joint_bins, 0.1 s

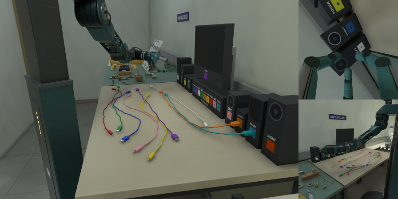R joints -40 52 37 -84 -101 -36, 670 205 982, 79 -39 -47, 20 89 -41, 38, tips 0 -27 153, 23 14 153, -23 14 153. Torso joints 645. Base. Camera -306 -849 1210, 58 75 -30, 79 -62 -3

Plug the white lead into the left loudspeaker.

129 128 128 136 123 140 65 128 128 128 128 128 128 128 128 128 128 128 128 128
